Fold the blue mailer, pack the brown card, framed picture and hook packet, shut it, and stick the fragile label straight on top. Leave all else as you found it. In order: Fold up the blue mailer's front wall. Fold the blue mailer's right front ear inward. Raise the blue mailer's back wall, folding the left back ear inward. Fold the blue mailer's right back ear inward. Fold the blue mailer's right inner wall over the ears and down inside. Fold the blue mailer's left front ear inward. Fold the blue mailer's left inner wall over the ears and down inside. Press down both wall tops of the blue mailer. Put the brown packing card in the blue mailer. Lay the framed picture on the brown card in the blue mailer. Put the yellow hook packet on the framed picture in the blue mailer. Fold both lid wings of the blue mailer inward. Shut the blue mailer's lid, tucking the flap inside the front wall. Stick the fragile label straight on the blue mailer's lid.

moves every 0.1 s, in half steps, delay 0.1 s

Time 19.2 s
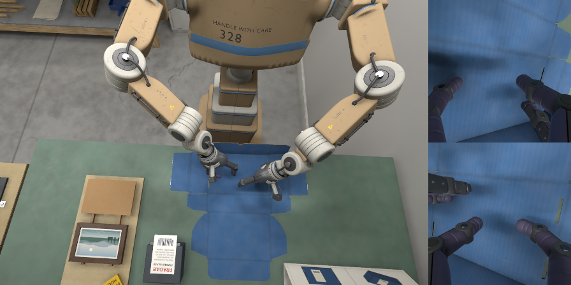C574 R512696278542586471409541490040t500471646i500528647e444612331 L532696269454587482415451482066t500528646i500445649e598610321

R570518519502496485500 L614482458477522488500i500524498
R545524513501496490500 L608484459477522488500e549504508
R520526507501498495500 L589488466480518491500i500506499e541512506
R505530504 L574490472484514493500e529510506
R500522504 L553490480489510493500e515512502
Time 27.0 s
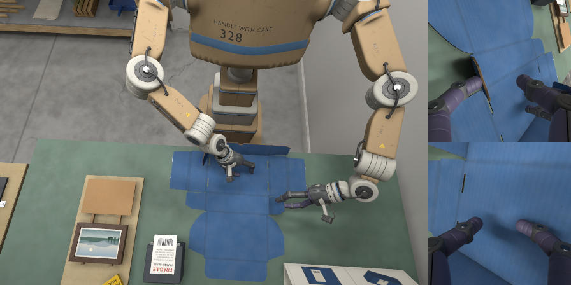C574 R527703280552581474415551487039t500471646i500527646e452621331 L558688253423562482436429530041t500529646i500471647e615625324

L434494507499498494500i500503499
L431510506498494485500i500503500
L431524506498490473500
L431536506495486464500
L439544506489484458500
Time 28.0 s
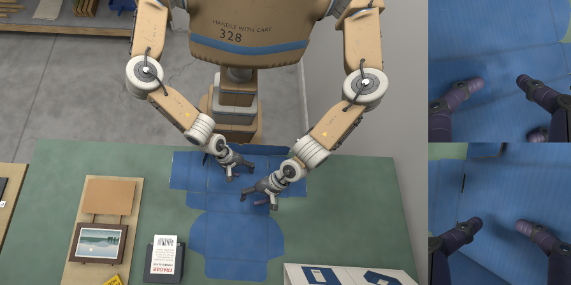C574 R527703280552581474415551487039t500471646i500527646e452621331 L532700254457582462410463523038t500529646i500474646e593620322

Li500498501
hold
L503498501t500495500i500505500
L511490498500498493500
L520482495499494487500t500495500i500506500
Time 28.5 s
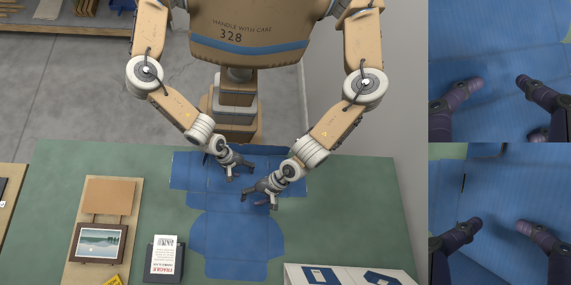C574 R527703280552581474415551487039t500471646i500527646e452621331 L532700254458582462410464523035t500526646i500474647e593619322

L524476490499490482500t500495500i500505500
L527480491500490481500t500495500i500505500
L528486488500492481500t500495500i500505500
Ri500530503 L529492490500492481500t500495500i500505500
L529496490500490481500t500495500i500505500
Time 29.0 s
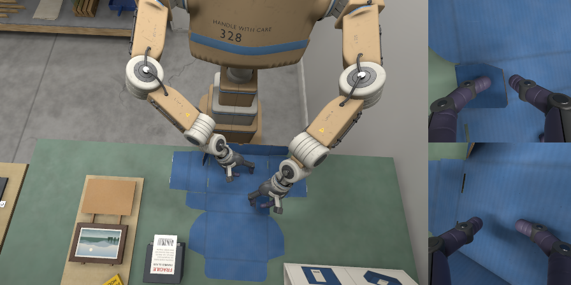C574 R527703280552581474415551487039t500471646i500527646e452621331 L539697251474588459404479516020t500519646i500482647e588614322

L527498491500490481500t500495500i500505500
L526500494501492483500t500497499i500505498
L523502496502494487500t500494497i500510496
L520504498501496490500t500492497i500512495
L520506498499496491500t500492497i500511496
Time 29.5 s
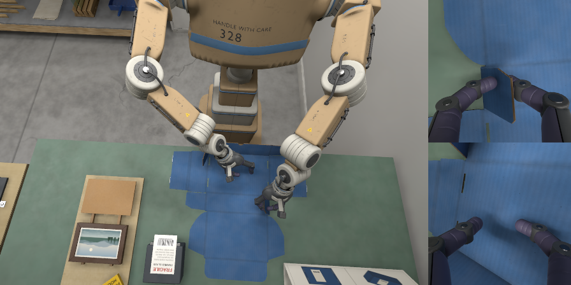C574 R527703280552581474415551487039t500471646i500527646e452621331 L546697248489591459401492509004t500512644i500491644e579616324

L520506498500496493500t500493498
Ri500531502 L520508498500496493500t500492497i500508498
L521510499500498493500t500491496i500507498
L518510499500498493500t500490496i500508498e477528512
L514510501t500489495i500508497e477528509
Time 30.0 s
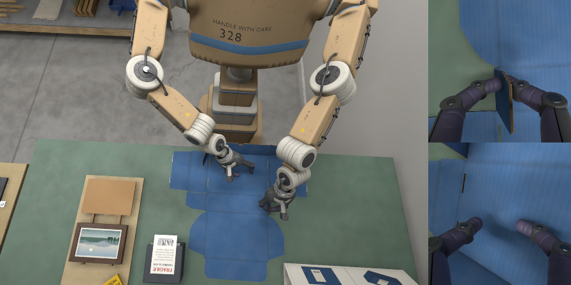C574 R527703280553581474415551487039t500471646i500527646e452621331 L551698247496591459400499506000t500510644i500496643e574619325

Lt500489495i500510496e490518506
Lt500488495i500513495
Li500514494
L508510505500498500500t500487494i500515493
L511512510493498500500t500486494i500516492
L506504515484500500500t500486493i500517491
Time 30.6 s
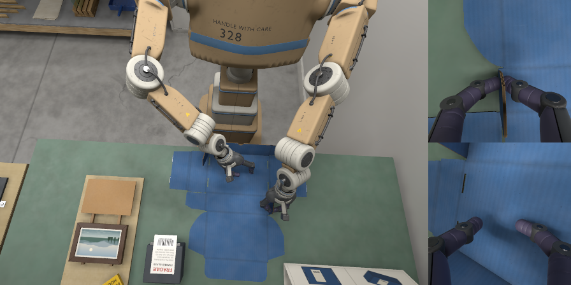C574 R527703280553581474415551487039t500471646i500527646e452621331 L551698247498591459400500506000t500509644i500495643e572621327

L500494516479502501500
L500492519476502503500t500484492i500520490e573492487
L500488528466502502500t500483491i500521488
Ri500532502 L501486537454502502500t500482491i500522488
L501488544446500504500
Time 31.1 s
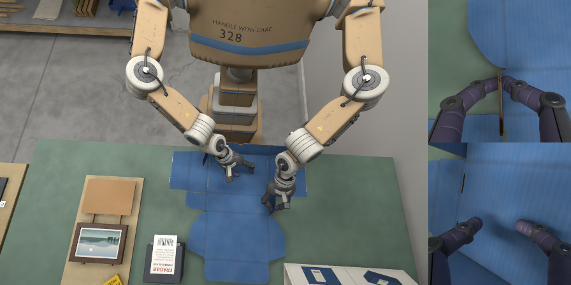C574 R527703280552581474415551488039t500471646i500527646e452621331 L552697249497580440400501505000t500508644i500495644e593616322

L500494547449500505500
L500498547463502504500i500524486
L501504548478502502500
L501508548489500502500
L502514546
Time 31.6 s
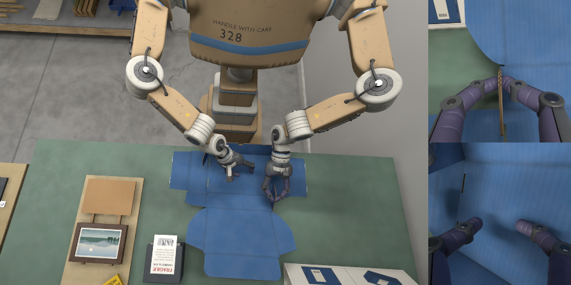C574 R527703280552581474415551487039t500471646i500527646e452621331 L553693257495551414400500506000t500508645i500494644e601619322

L501518541500500500500
L502520538
L502522534
L501524530
L502526522
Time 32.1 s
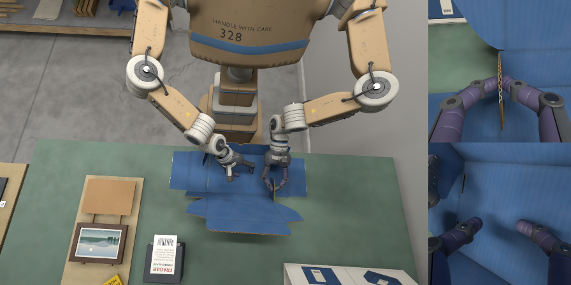C574 R527703280552581474415551487039t500471646i500527646e452621331 L553695266495549413400500505000t500508644i500494644e603623322

L501526518
L503520512
hold
hold
Ri500531502
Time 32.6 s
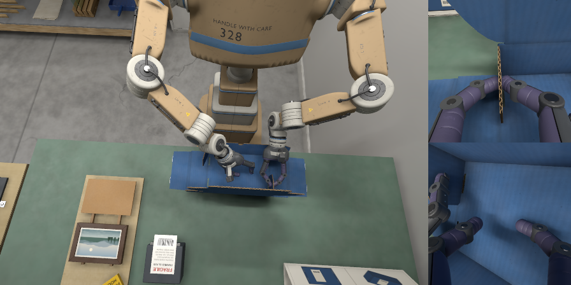C574 R527703280553581474415551487039t500471646i500527646e452621331 L553699270495549413400500505000t500508644i500494644e602626323

R494514506 Lt500482490i500525486
R479494503498502504500
R456472501494506510500 Lt500481489i500526485
R424468494490510518500i500527501 L500506500
R402478491486512523500i500513500
R393482492482512525500i500483500e454458509
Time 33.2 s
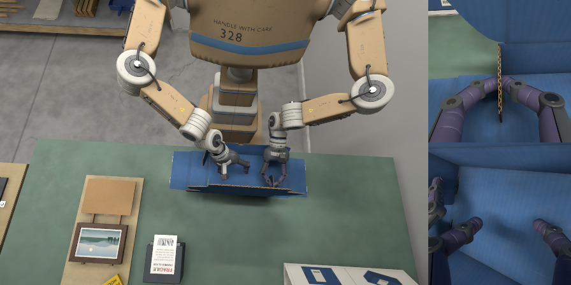C574 R519699280546583469411544489065t500471646i500553649e446616331 L553699270495549413400500505000t500507644i500494644e602626323

R394484493483512526500i500474499
R393486492485512525500i500475498
R392490490486512523500
R389494489491508517500
R393498489498504508500i500497499
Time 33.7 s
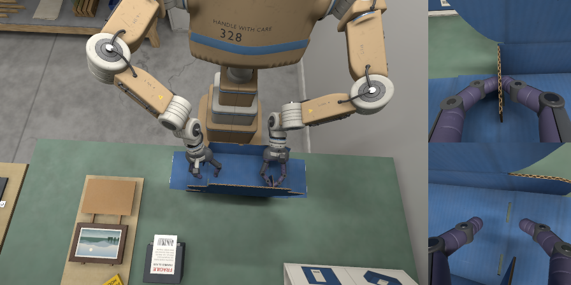C574 R490695277523585452403523494043t500471646i500530647e433607335 L553699270495549413400500505000t500507644i500494644e602626323

R391500488
R393500485503500501500
R402502472e456518524
R424504454
R458506434498500501500
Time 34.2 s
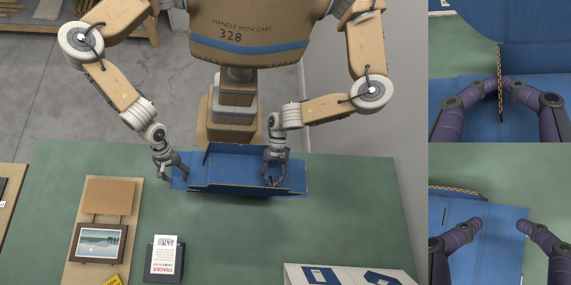C574 R461696272519586452402519495040t500471646i500528646e417607343 L553699270495549413400500505000t500507644i500494644e602626323

R492504421497500502500
R526504431496500500500
R547506454496502500500
R559506481494502501500
R561504505494500501500
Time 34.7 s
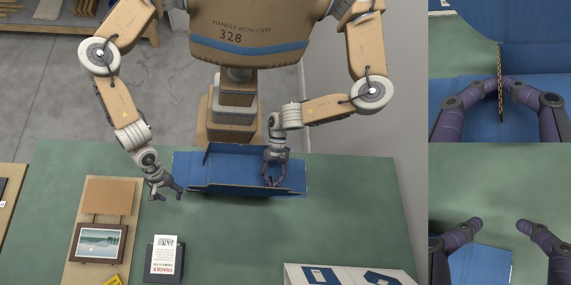C574 R460698255519585451402519495040t500471646i500528646e428613337 L553699270495549413400500505000t500507644i500494644e603626323

R538502533491500501500
R518502554488500500500
R510502564491500501500
R517502564496500500500
R530502559
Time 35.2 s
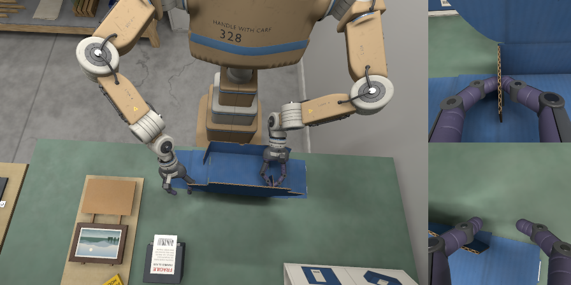C574 R469699264518581444402518494040t500471646i500528646e424613338 L553699270496549413400500505000t500507644i500494644e603626323

R542502554
R551500542
R556500532
R563498516498500501500
R566498505494500501500
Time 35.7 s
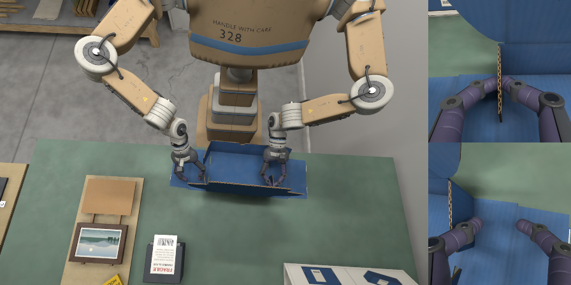C574 R479700275518581444402518494039t500472646i500528646e425613338 L553699270495549413400500505000t500507644i500494644e603626323

R563498488489500502500
R557498475487500501500
R547496465487500501500t500499500
R534496468488500500500
R505496501497500499500
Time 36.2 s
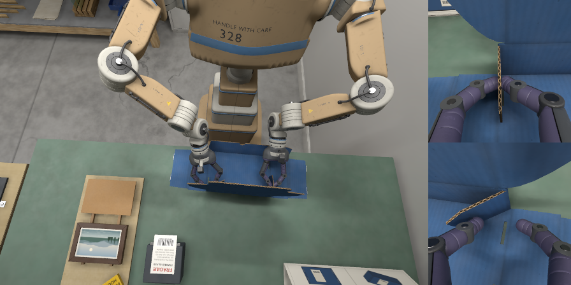C574 R494700271517576437402516493039t500473646i500528646e438616333 L553699270495549413400500505000t500507644i500494644e603626323

R474496539509500499500t500498500
R448494554513500499500
R436492550513500499500e438478521
R428486539518496494500t500501500e427470530
R424478529525492487500t500501500
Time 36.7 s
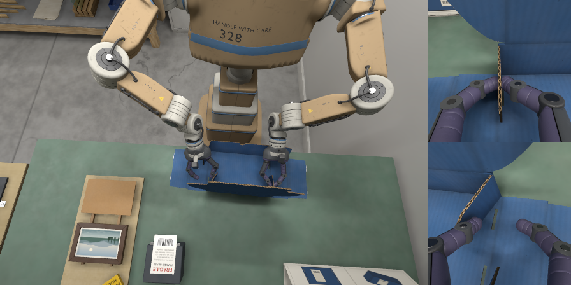C574 R487699278518579441402518494041t500471646i500528646e430614336 L553699270495549413400500505000t500507644i500494644e603626323

R424468517532488479500
R427466506534486471500
R422474502532486467500
R413486503529488466500
R423494504521490473500
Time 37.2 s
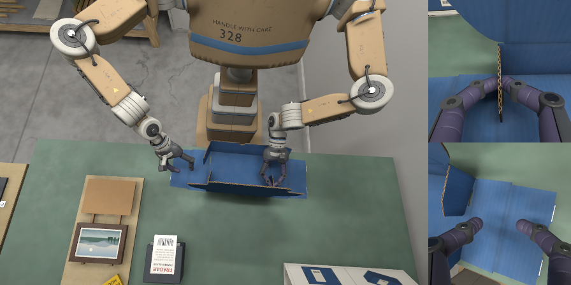C574 R468693282539585465408539491040t500472646i500528646e411609348 L553699270495549413400500505000t500507644i500494644e603626323

R444496503514492480500
R472496503507496489500
hold
hold
hold
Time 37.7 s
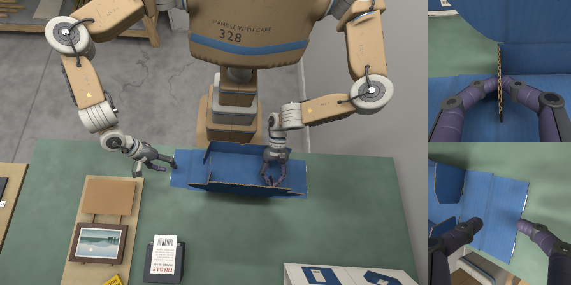C574 R456693283554581477416554491040t500472646i500528646e407611351 L553699270495549413400500505000t500507644i500494644e603626323

hold
hold
R504498502
R505498501
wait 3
R504510507500502500500 L507506503504500511500
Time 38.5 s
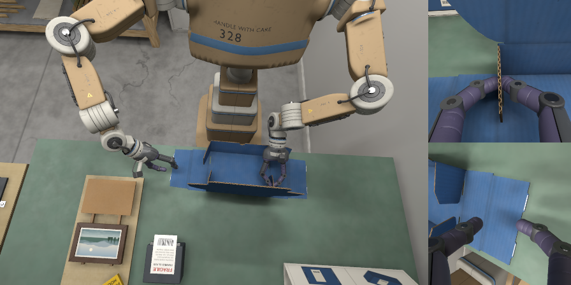C574 R456693283554581477416553491040t500472646i500528646e407611351 L553699270495549413400500505000t500507644i500494644e603626323

R506522510501504502500 L511506503503502521500
R507528512 L513506502503502521500
R510526508498504501500 L513504502504500519500
R509526507 L513504502505500516500
R508522505 L511504503503500512500
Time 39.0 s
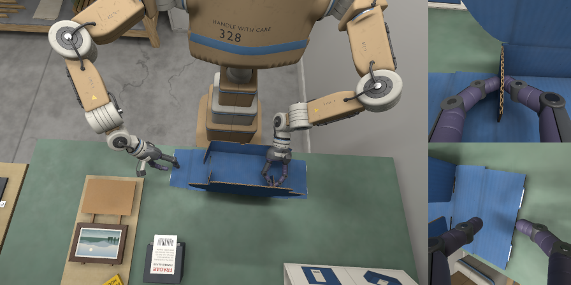C574 R457699285553581475415553494040t500472646i500528646e407614351 L554699269488549414401486506000t500508644i500495644e605620322

R507518503
R509514504
R515506502
R520500502501500497500
R513488502501496486500i500502501
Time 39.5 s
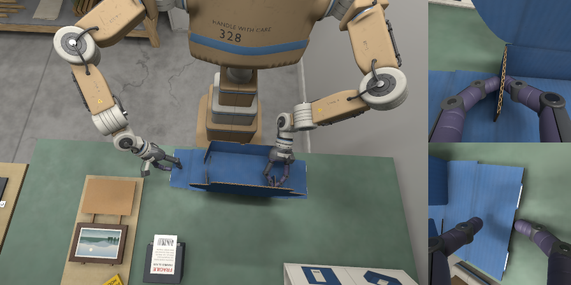C574 R459703285552581475415553494038t500472646i500526646e408617350 L555699269486549414402481506000t500508644i500495644e605617322

R507474503498492473500i500502501
R505464501497492472500
R513458502498496478500 L500504504502500499500
R528454504501498490500i500496500 L498506504501500490500
R544450507502500503500i500495500 L494506506500500481500
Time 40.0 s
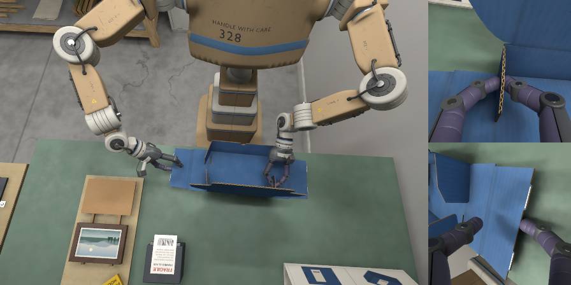C574 R461697285567571477426567490044t500472646i500532647e405619353 L555699269486549414402482506000t500508644i500495644e605617322

R560442506505502516500i500493500 L492506507500500477500
R569436506508504521500 L491506508500500477500
R574430503506504518500i500494499 L493508509501500483500
R577430501502502511500i500493499
R585440498
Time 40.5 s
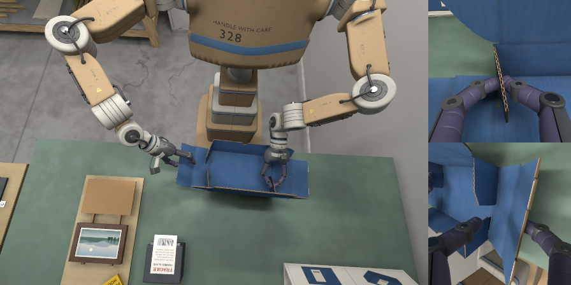C574 R475683286558578478419559495042t500472646i500530647e409608349 L553699269495549413400499505000t500508644i500495644e603625322

R589458496i500495499
R579474495e547486470
R559484497e538488477
R504490502495502503500i500497499
R448496506492504507500
